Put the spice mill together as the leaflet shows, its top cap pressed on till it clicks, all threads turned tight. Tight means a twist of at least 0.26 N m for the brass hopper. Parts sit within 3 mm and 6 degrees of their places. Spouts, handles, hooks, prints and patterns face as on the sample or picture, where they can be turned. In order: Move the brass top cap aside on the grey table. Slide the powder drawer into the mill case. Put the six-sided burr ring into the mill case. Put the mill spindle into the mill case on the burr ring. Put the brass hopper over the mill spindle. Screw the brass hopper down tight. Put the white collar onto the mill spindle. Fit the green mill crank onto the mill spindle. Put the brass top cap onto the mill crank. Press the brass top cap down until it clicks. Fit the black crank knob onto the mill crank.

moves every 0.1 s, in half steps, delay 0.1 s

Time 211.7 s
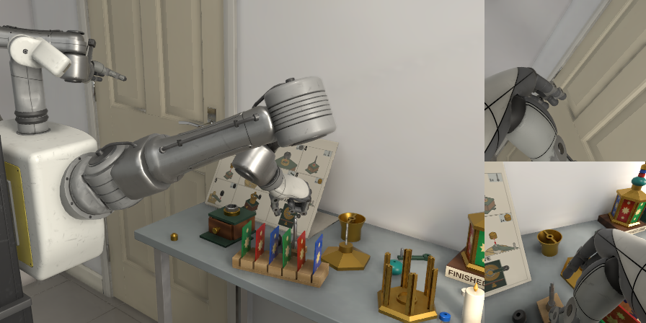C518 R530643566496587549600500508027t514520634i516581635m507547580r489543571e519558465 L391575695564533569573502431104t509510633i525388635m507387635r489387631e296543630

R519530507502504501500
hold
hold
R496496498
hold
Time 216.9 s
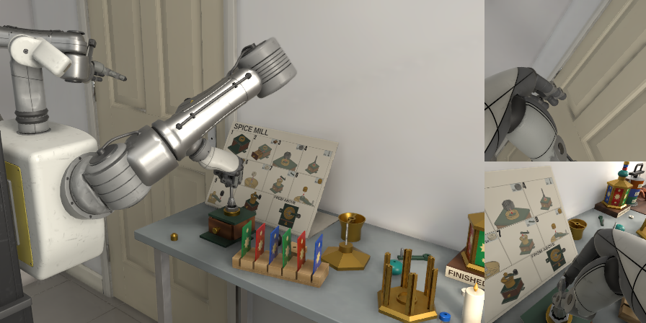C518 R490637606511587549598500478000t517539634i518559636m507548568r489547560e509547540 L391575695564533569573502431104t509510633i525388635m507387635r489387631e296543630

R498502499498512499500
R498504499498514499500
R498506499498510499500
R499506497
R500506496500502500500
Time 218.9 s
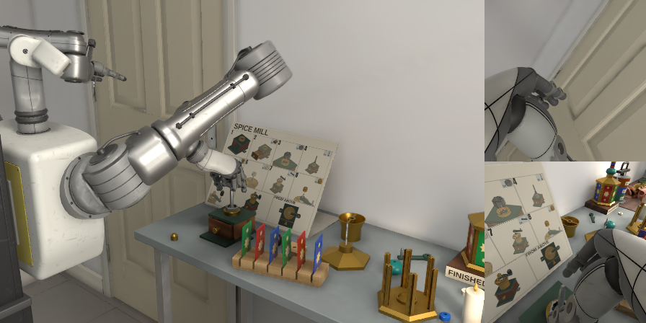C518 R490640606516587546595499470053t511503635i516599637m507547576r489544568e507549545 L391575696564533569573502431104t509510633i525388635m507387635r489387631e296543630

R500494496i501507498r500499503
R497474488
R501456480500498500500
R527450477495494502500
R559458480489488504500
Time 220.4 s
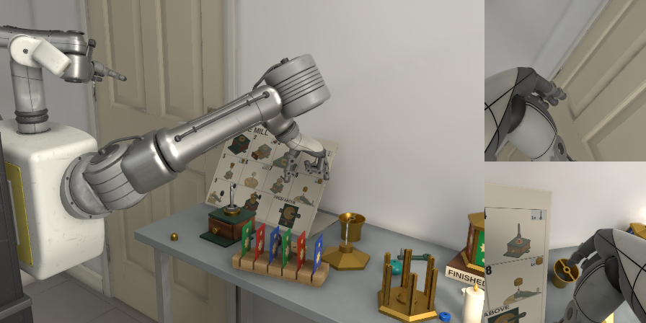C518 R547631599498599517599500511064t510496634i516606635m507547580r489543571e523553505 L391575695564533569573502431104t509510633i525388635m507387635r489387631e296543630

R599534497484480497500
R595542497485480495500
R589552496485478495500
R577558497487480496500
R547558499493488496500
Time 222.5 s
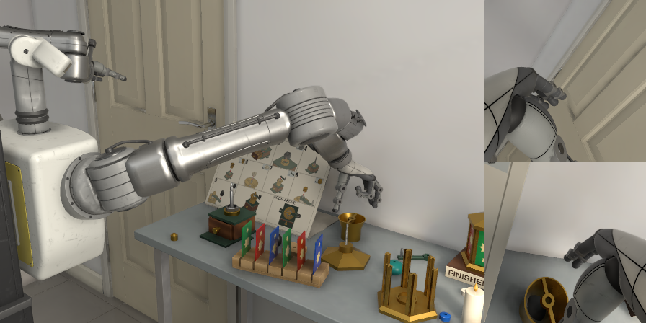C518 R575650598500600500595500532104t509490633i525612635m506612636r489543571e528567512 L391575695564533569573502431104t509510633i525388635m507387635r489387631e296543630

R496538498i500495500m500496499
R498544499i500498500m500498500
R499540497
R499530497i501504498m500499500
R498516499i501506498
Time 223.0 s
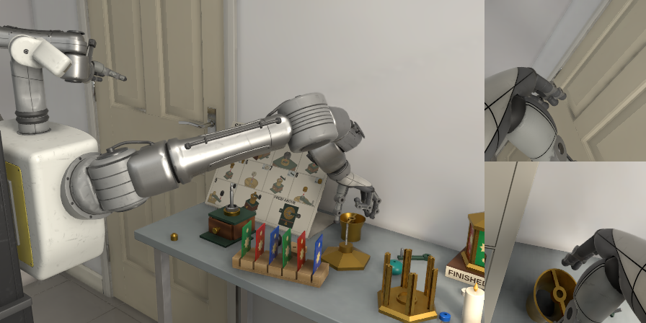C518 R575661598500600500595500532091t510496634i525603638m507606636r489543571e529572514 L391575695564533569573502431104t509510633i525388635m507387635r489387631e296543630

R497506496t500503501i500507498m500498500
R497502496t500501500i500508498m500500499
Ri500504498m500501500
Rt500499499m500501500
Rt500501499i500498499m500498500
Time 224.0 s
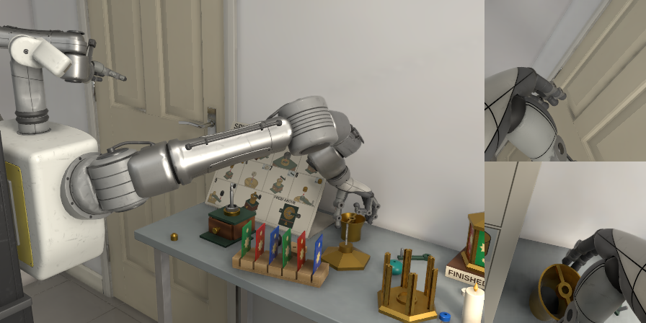C518 R575663598500600500595500532080t511504634i525601635m507599635r489543571e529573514 L391575695564533569573502431104t509510633i525388635m507387635r489387631e296543630

Rt501505500i500495500m500495500
Rt501505500i500495500m500495500
Rt500499500i500495500m500495500
Ri500495500m500495500
Ri500495500m500495500
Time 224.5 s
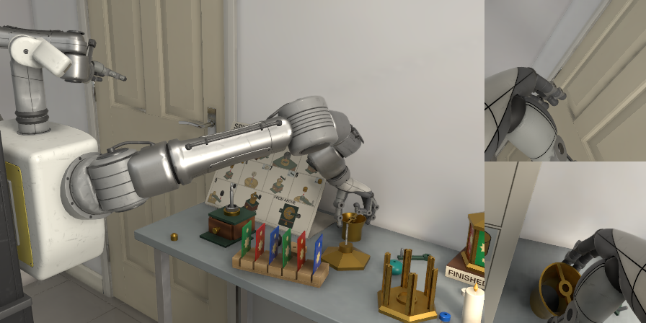C518 R575663598500600500595500532068t512508634i525593635m507591635r489543571e529573514 L391575695564533569573502431104t509510633i525388635m507387635r489387631e296543630

Ri500495500m500495500
Ri500495500m500499500
Ri500495500m500501500
Ri500495500
Rt500507501i500498500m500497500
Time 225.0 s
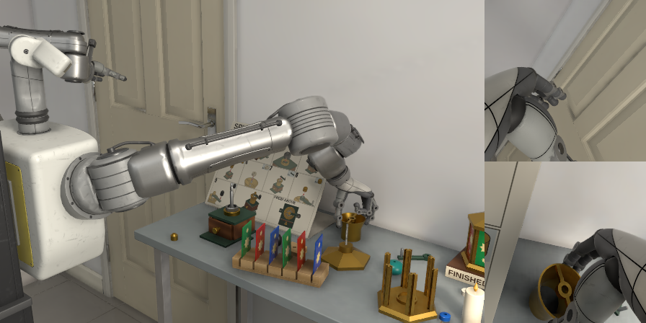C518 R575663598500600500595500532066t511505634i525587636m507589635r489543571e529573514 L391575695564533569573502431104t509510633i525388635m507387635r489387631e296543630

Rt501516500i500495500m500492499r500501497
Rt502524498i499491499m500489498r500500497
R498492499t501523498i499489499m500490498r500500497
R496470498t501522498i499486498m500488498r500500497
R491444500500504500500t501520498m500487497r500500497
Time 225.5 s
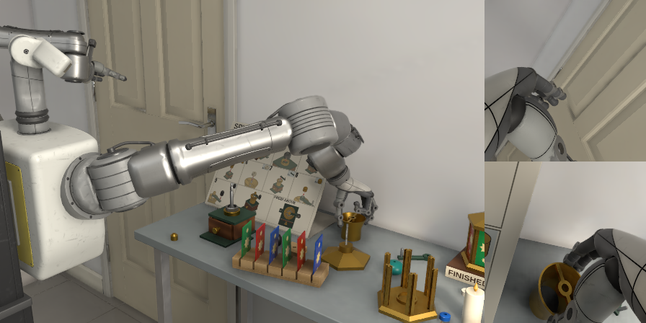C518 R575661598500600500595500532059t512511634i526587636m507586635r489544567e529572513 L391575695564533569573502431104t509510633i525388635m507387635r489387631e296543630

R475422501500516500500t500520498r500500497
R459406502500528500500t500521498r500501497
R446402505498534499500t501521498m500488497r500501497
R440404504498536499500t501521498r500501497e473442529
R437408505498538499500t500521498r500501498e470444530
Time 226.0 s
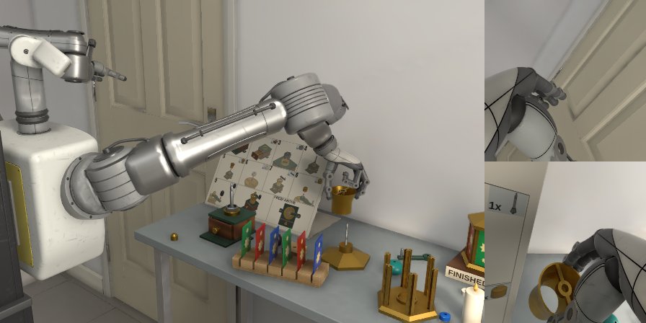C518 R564638599500600501600500508059t512510634i526586635m507586635r489545562e524558515 L391575695564533569573502432104t509510633i525388635m507387635r489387631e296543630

R437410505499538502500t500521498r500501498e470450534
R428416505499540502500t500521498r500501499
R419424507497540501500t500521498r500501499
R407444508497540501500t500521498
R397464510499542502500t500521498
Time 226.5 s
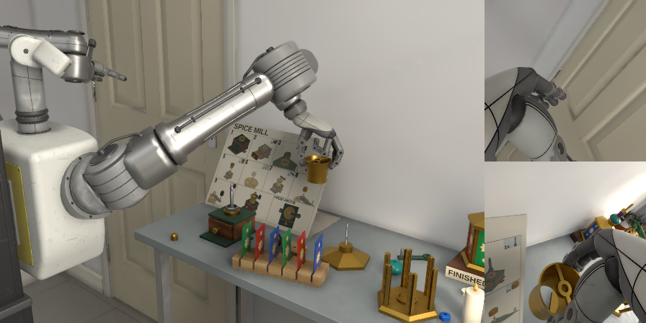C518 R544618601500600500596500472059t512510634i526586635m507586635r489546560e515545523 L391575695564533569573502432104t509510633i525388635m507387635r489387631e296543630

R393482510499540502500t500521498
R391492509497538501500t500521498
R392496507497538501500t500521498
R392498507499538502500t500521498e463494562
R389500508499538502500t500521498e452484561
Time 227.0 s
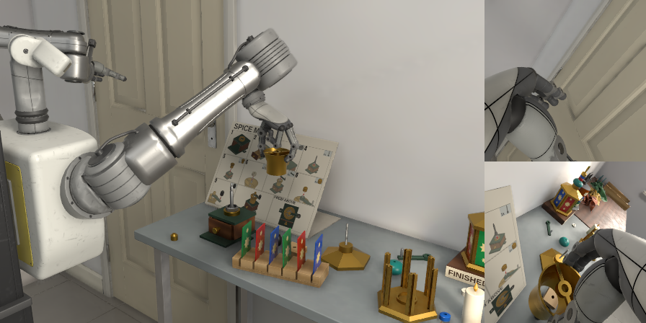C518 R515616604500600500579500439059t512510634i526586635m507586635r489546560e506542538 L391575696564533569573502432104t509510633i525388635m507387635r489387631e296543630

R391500509499538502500t500521498e448484561
R392502507499538502500t500521498e453496559
R403514506499534502500t500521498e453498555
R441552502499522502500t500521498e468510547
R479582498t500521498e492530539
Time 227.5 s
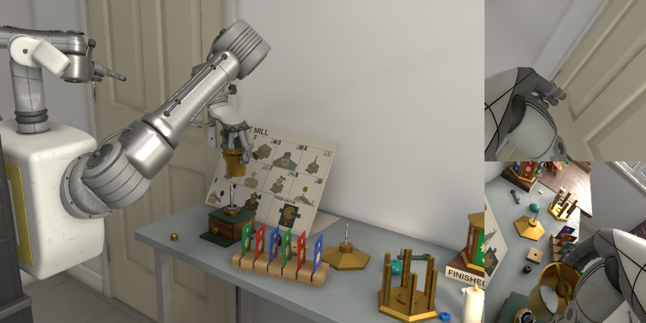C518 R490621606501600500558499418059t512510634i526586635m507586635r489546560e494539551 L391575696564533569573502432104t509510633i525388635m507387635r489387631e296543630

R495582496t500521498
R500560496t500521498
R499528497t500521498
Rt500521498
Rt500521498
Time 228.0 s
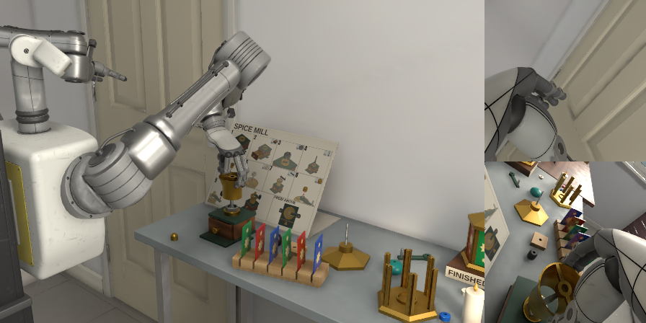C518 R490634606500600500557500418059t512510634i526586635m507586635r489546560e496545556 L391575696564533569573502431104t509510633i525388635m507387635r489387631e296543630

Rt500521498
Rt500521498
Rt501521498
R502498496t501521498
Rt501521498
Rt501521498
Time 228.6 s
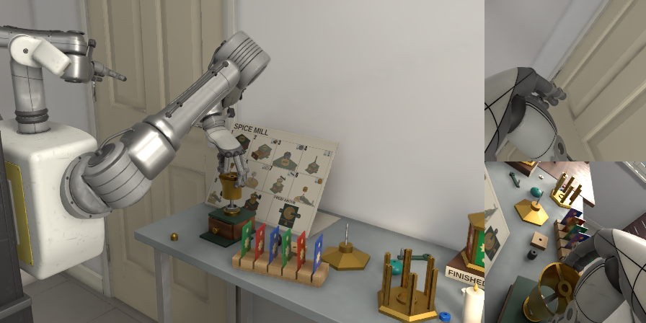C518 R490634606500600500557500418059t512510634i526586635m507586635r489546560e496546556 L391575696564533569573502431104t509510633i525388635m507387635r489387631e296543630

Rt501521498
R502498496t501521498
Rt501521498
R500500496t501521498
R497504496501502498500t501521498
R497506496t501521498
R497508496t501521498
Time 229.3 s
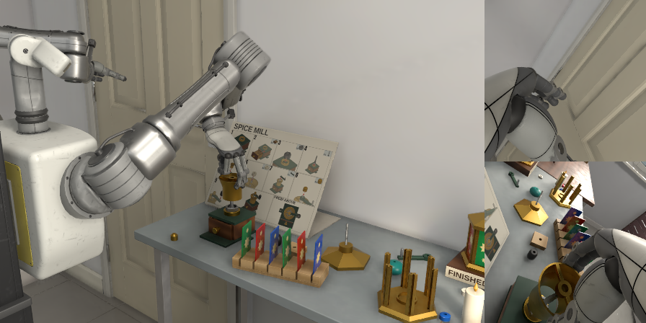C518 R490636606501600500557500418059t512510634i526586635m507586635r489546560e496546556 L391575696564533569573502431104t509510633i525388635m507387635r489387631e296543630

R499508497t501521498
R499508497t501521498
R499508497t501521498
R500508496t501521498
R500506496t501521498
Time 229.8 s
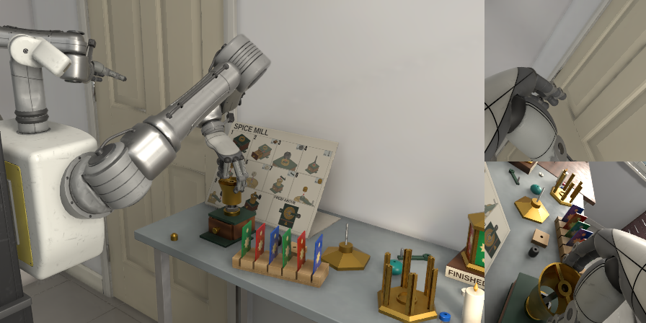C518 R490639606501600500557500418059t512510634i526586635m507586635r489546560e496548557 L391575696564533569573502431104t509510633i525388635m507387635r489387631e296543630

R502506496t501521498
R501508498t501521498
R499508497t501521498
R499508497t501521498
R500508496t501521498
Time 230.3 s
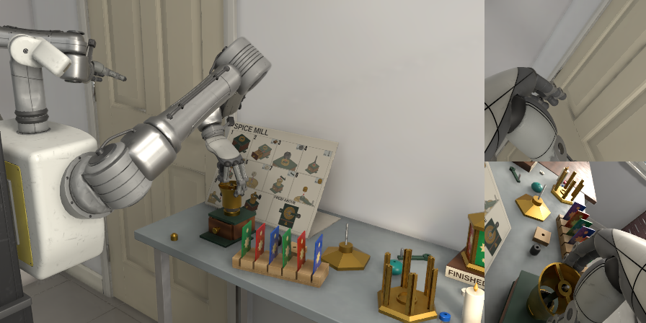C518 R490642606501600500557500418059t512510634i526586635m507586635r489546560e497549558 L391575696564533569573502431104t509510633i525388635m507387635r489387631e296543630

R502508496t501521498
R502508496t501521498
R499508497t501521498
R499508497t501521498m499489498
R499504497t501521498
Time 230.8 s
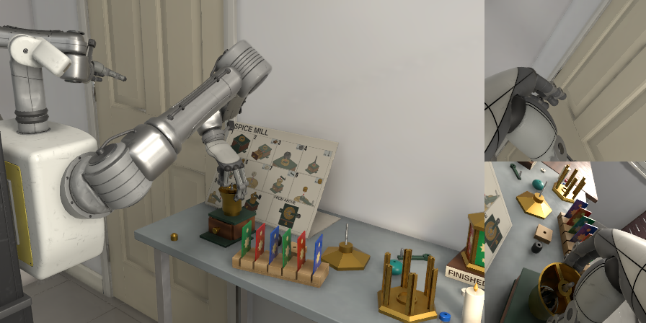C518 R490645606501600500557500418059t512510634i526586635m507586635r489546560e497551559 L391575696564533569573502431104t509510633i525388635m507387635r489387631e296543630

R502502496t501521498
R502502496t500521498
Rt500521498
R499500497t500521498
Rt500522498
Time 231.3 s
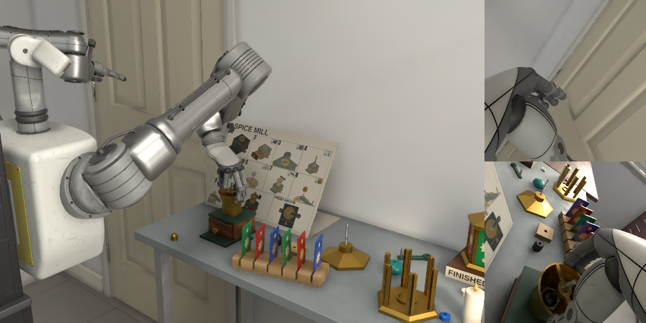C518 R490646606501600500557499418059t512510634i526586635m507585635r489546560e497552559 L391575696564533569573502431104t509510633i525388635m507387635r489387631e296543630

R502500496500500500500t500522498
Rt500522498
R501498498t500522498
Rt500522498
Rt500522498
Rt500522498
Rt500522498
Rt500522497
R502498496500504500500t500522497
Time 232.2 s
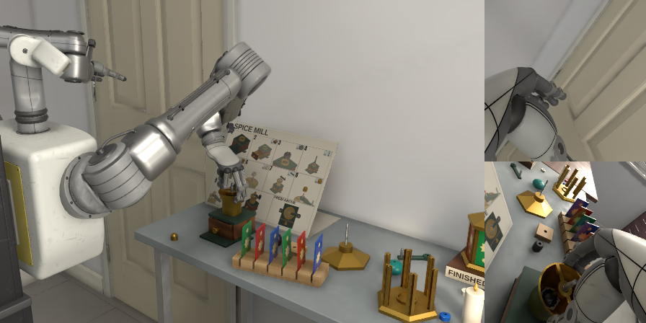C518 R490646606501600499557499418059t512510634i526586635m506585635r489546560e497552559 L391575696564533569573502431104t509510633i525388635m507387635r489387631e296543630

R502498496501528498500t500522498
R499498497503556499500t500522498
R499498497502578501500t500522498
R499498497502594501500t500522498
R498498499503602499500t500522498e530534488
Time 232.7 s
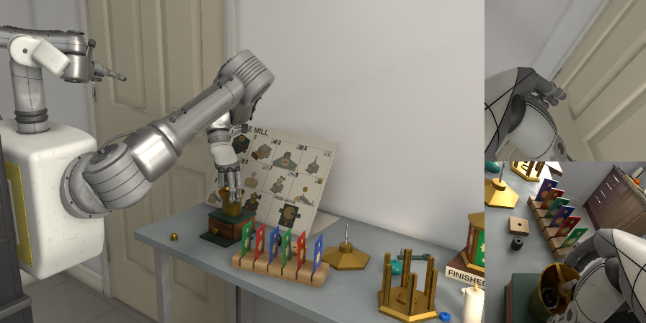C518 R489646606502600499505499400059t512510633i526586635m507585635r489546560e500558560 L391575696564533569573502431104t509510633i525388635m507387635r489387631e296543630

R500498500503602499500t500522498m500490497
R501496498502592501500t499522498
R501496498502580501500t499522498e531512468
R501496498502550501500t499522498
Rt499522498
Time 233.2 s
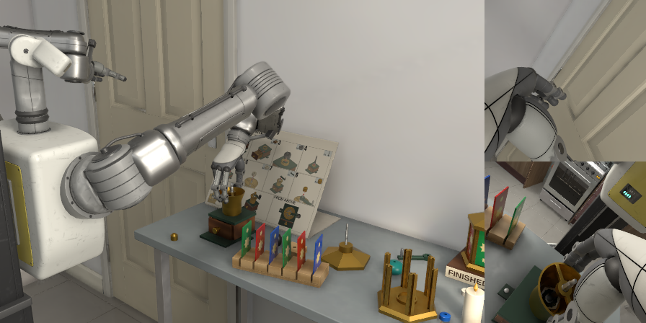C518 R489646607502600498436500423059t512510634i526586635m507585635r489546560e508562553 L391575696564533569573502431104t509510633i525388635m507387635r489387631e296543630

Rt499521498
Rt499521498
R500498496t499517499i498490499m500491498
Rt500507500i499496500m500497500
Rt500499500i500501500m500501500
hold
Ri500501500m500501500
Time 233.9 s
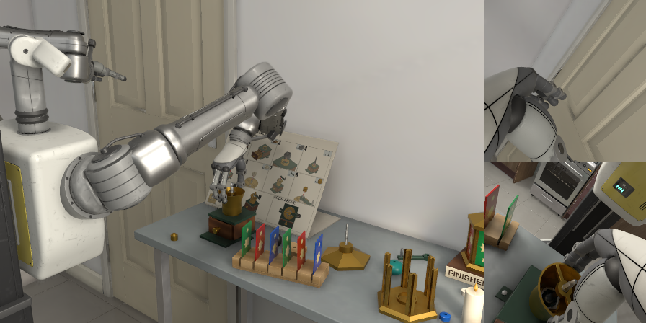C518 R489646607501600499435500424063t512508633i526588636m507587635r489546560e508562553 L391575696564533569573502431104t509510633i525388635m507387635r489387631e296543630

Rt500501500i500501500m500501500
R501496498t500498500i500503500m500503500
R501484498t499495500i500507500m500508500r500499503
R500470496t499491500i500510500m500511500r500498506
R498462490499500502500t499491500i500511500m500512500r500497507
R496464485496500505500t499491500i500511500m500511500r500498507
R494474477492502507500t499491500i500511500m500511500r500499505
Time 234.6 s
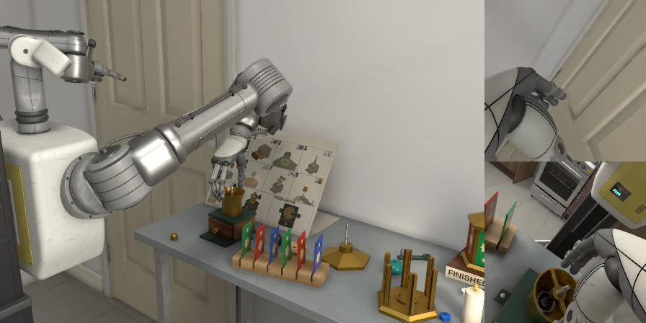C518 R489640606500600498435499424086t510498633i526601636m507600636r489544567e508559551 L391575696564533569573502431104t509510633i525388635m507387635r489387631e296543630

R493486468488502512500i500506500m500509500
R493496463487500514500i500504500
R493502465487500514500t500501500r500500501
R494514477491500509500
R498526490
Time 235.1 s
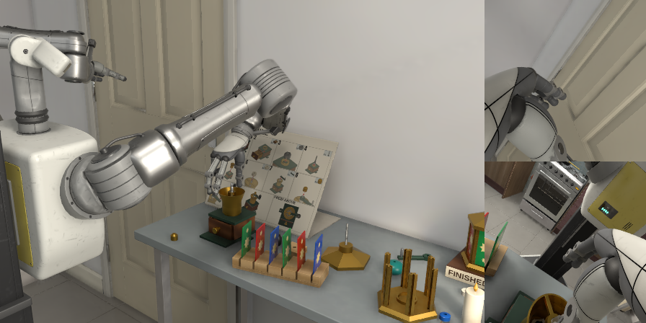C518 R487637598491599488435485425103t509491633i526611635m507611636r489543571e511560548 L391575696564533569573502431104t509510633i525388635m507387635r489387631e296543630

R500522496
hold
hold
hold
hold
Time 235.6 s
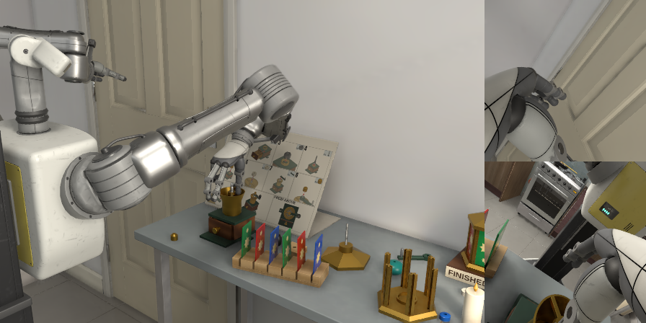C518 R486641597489599487436483425102t509492633i526611635m507611636r489543571e512563549 L391575695564533569573502431104t509510633i525388635m507387635r489387631e296543630

hold
R499498497
hold
R499498497
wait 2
R511500486500484500500
R521500470499468502500e494492504
R515498456499462502500
R503498448500462500500
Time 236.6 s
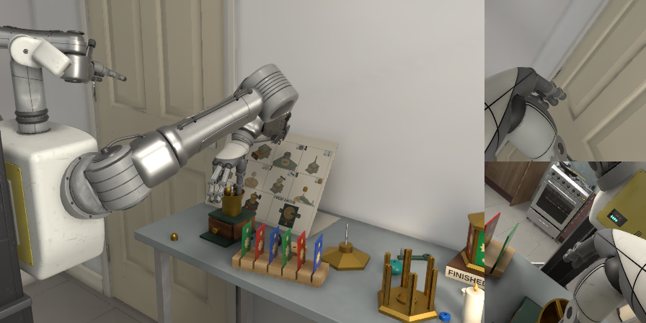C518 R489642594490598485445483418102t509492633i526611635m507611636r489543571e511562549 L391575696564533569573502431104t509510633i525388635m507387635r489387631e296543630

R488498456500464500500
R475498474500464500500
R469500500498462499500
R472500522498462499500
R490500539500462500500
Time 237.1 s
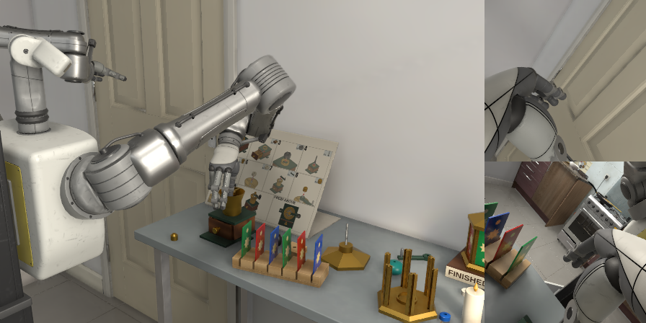C518 R485642588497598483479483404103t509492633i526611635m507611636r489543571e507558552 L391575695564533569573502431104t509510633i525388635m507387635r489387631e296543630

R512500548500462500500
R535500546500462500500e467506540
R553500537500462500500t499496499
R564500515501462498500
R567500495503464499500t500496499
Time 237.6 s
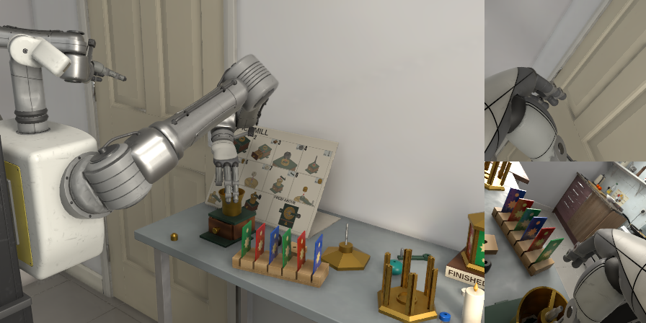C518 R491642598501598482511482402101t509494634i526611635m507611636r489543571e501559560 L391575696564533569573502432104t509510633i525388635m507387635r489387631e296543630

R557498474503464499500
R542498460501464498500t500497499
R517500457501464498500
R494500462501464498500t501504501
R473498478498464499500t501506501
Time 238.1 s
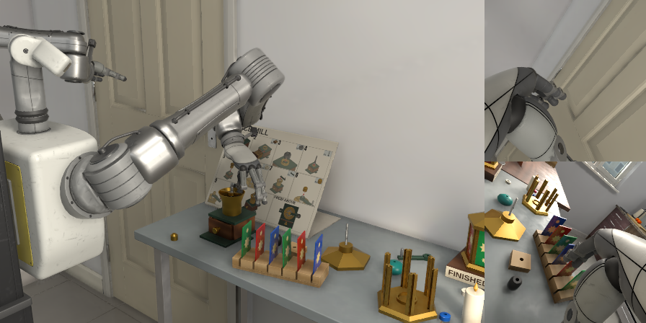C518 R503642592508599485546483413104t508487632i526611635m507611636r489543571e504552552 L391575696564533569573502431104t509510633i525388635m507387635r489387631e296543630

R462498497498462499500t501505501e476480513
R464498524500462500500t501504501
R472500544500464500500t500503501
R492500556500464500500
R512500562500462500500
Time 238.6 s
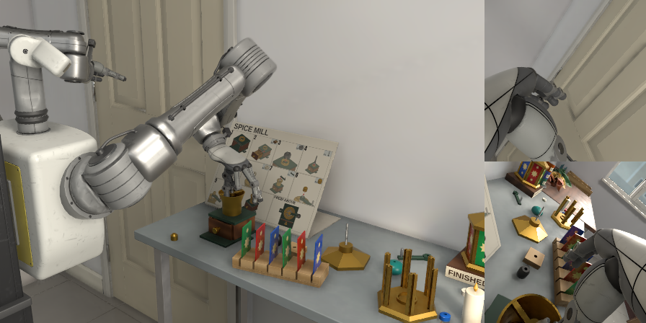C518 R496642597513598488573482434096t510498634i526611635m507611636r489543571e497549557 L391575696564533569573502431104t509510633i525388635m507387635r489387631e296543630

R533500556500462500500
R550500542502464501500
R556500518503464499500
R553498497503464499500
R537498478503464499500
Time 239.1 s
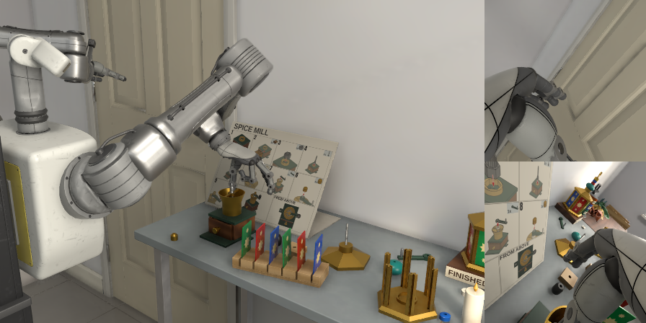C518 R505643608516598492590483461101t509494634i526611635m507611636r489543571e498549556 L391575696564533569573502431104t509510633i525388635m507387635r489387631e296543630

R518498467503464499500e519474456
R493498465500464500500
R471498473500464500500
R456500490500464500500
R448500510500462500500
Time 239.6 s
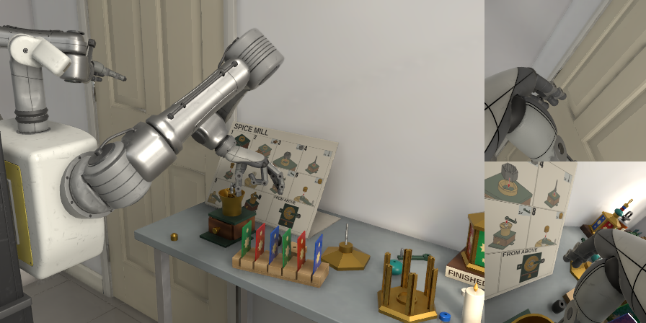C518 R506642603517599500598483497098t510496634i526611635m507611636r489543571e502542545 L391575696564533569573502431104t509510633i525388635m507387635r489387631e296543630

R454500535500462500500
R466500552500464500500
R482500551500464500500
R496500540502466501500
R501498521502478501500
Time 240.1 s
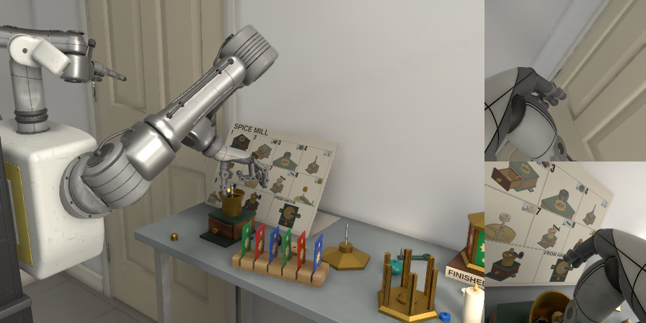C518 R497643614517598504594483531100t509495634i526611635m507611636r489543571e501542547 L391575696564533569573502431104t509510633i525388635m507387635r489387631e296543630

hold
hold
hold
R499480497t500502501m500499500
R499464493501500503500t500501501i500496500m500496500e495480482
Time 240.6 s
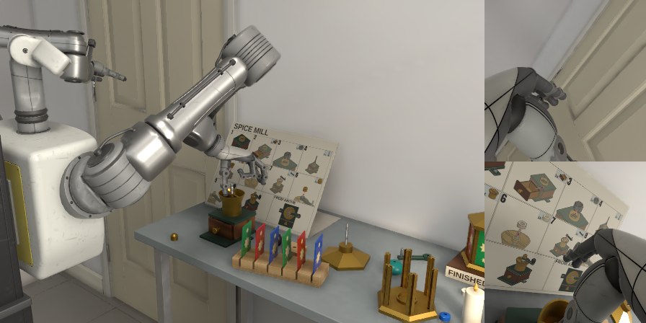C518 R497642616516598506591483537100t509494634i526611635m507611636r489543571e501541546 L391575696564533569573502431104t509510633i525388635m507387635r489387631e296543630

R490472480497500510500t500501500
R478492467494500517500t500498500i500496500m500496500
R474504463492502521500t499500500i500501500m500499500
R475512465493502519500t500508501i499497501m500496500r500501499
R483520476494500513500t500502500i500498500m500498500r500501500
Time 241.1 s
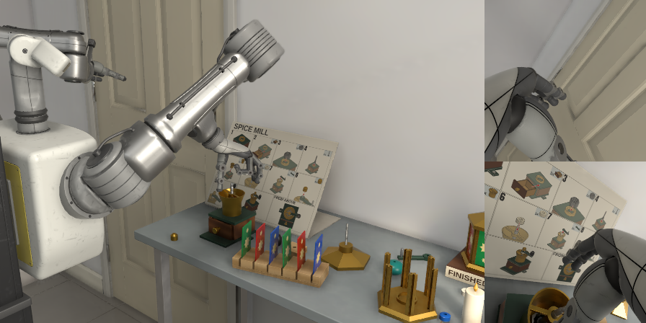C518 R492639609504600502593495536096t509494634i526607636m507606636r489543571e504539539 L391575695564533569573502431104t509510633i525388635m507387635r489387631e296543630

R493526488t500501499
R496530494499500502500i500502500m500499500r500500501
R500530496t500509501i500497501m500494500r500500498
R502518496t500501500i500499500m501500500r500499500
R500506496t500506501i500498500m500498500
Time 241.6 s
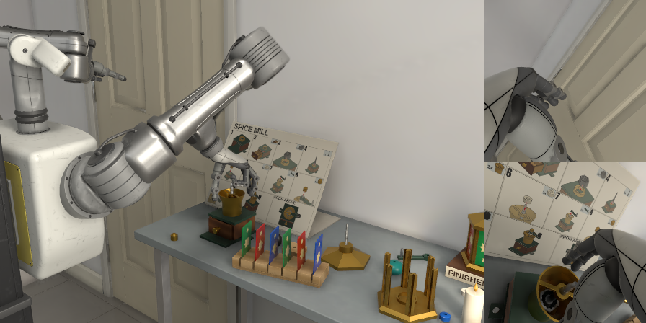C518 R491646607500600500593500537085t510501635i526603637m507601636r489544570e506543541 L391575696564533569573502431104t509510633i525388635m507387635r489387631e296543630

Rt499496499i500502499m500503500
R499498497i500501499
Rt500497499i500502499m500498500
Rt500503500i500497500m500495500
Ri500495500
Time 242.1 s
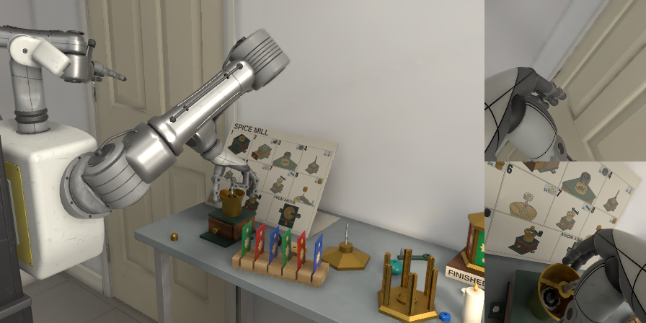C518 R491647607500600500593500537088t510499634i526604635m507601636r489543571e506543541 L391575696564533569573502431104t509510633i525388635m507387635r489387631e296543630

Rt501504500i500495500m500495500
Rt501503500i500496500m500495500
Rt501503500i500495500m500495500
Rt501504500i500495500m500495500
Ri500495500m500495500
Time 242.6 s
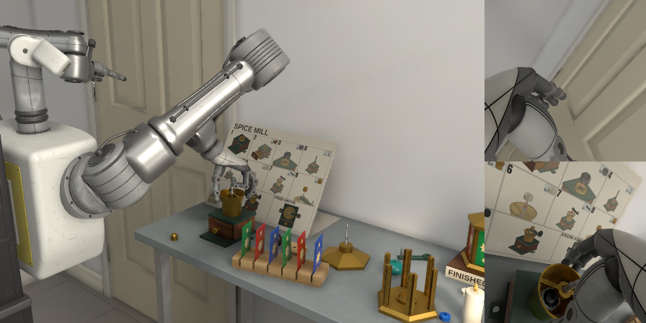C518 R491647607500600500593500537074t511504634i526596635m507593636r489543571e506543541 L391575696564533569573502431104t509510633i525388635m507387635r489387631e296543630

Rt501504500i500495500m500495500
Rt500499500i500495500m500495500
Ri500495500m500495500
Ri500495500m500495500
Ri500495500m500498500
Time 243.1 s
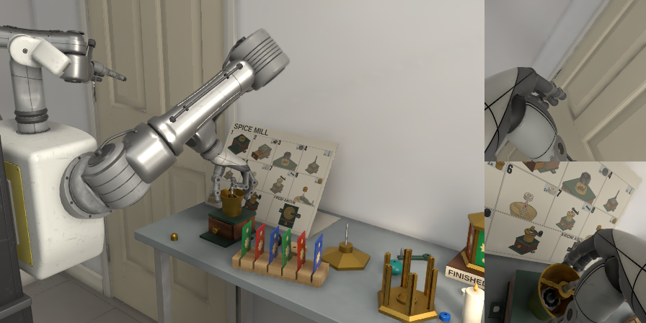C518 R491647607500600500593500537065t511505634i526587635m507585636r489543571e505543541 L391575696564533569573502431104t509510633i525388635m507387635r489387631e296543630

Ri500495500m500500499
Rt500501500i500499500m500499499
Rt500508500i500497500m500495499r500501499
Rt501515500i499494499m500492499r500500497
Rt501519499i499491499m500490498r500500497
R499498497500506500500t500517499i499491499r500500497
R499498497500534500500t500518499i499489499m500488498r500500497
R500498496500566500500t500517499r500500497e475510546
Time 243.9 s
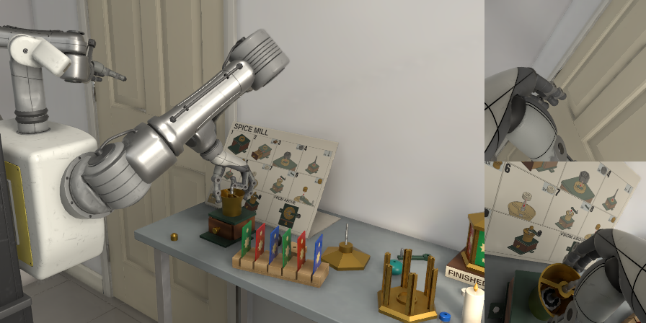C518 R491647607500600500595500532060t512509634i526585635m507585635r489543567e505543542 L391575695564533569573502431104t509510633i525388635m507387635r489387631e296543630

R500498496500582500500t500517499r500500497
R499498497499584502500t500517499r500501497
R499498497499578502500t500518499r500501497
R499498497500572500500t500518499r500501497e486522533
R499498497502566501500t500518499r500501498
